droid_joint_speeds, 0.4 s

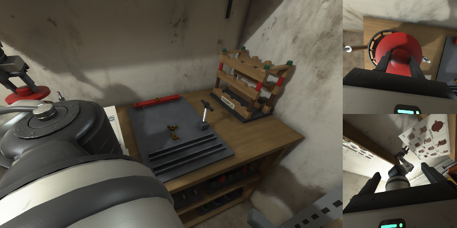R joints -11 11 -28 141 -90 72 66, 169 61 273, -25 96 11, -50 -3 -86, 110. L joints 93 138 -70 60 -101 91 -8, -112 770 268, 10 28 -96, 95 -31 1, 49. Torso joints 477. Base. Head 57 38. Camera 87 73 523, 43 66 -61, 84 -54 0

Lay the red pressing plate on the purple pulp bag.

[0.00, 0.00, 0.00, 0.00, 0.00, 0.00, 0.00, 0.00, 0.19, 0.06, -0.26, -0.13, -0.06, -0.24, -0.12, 0.64, 0.000, 0.000, 0.000, 0.000, 0.00, 0.00]
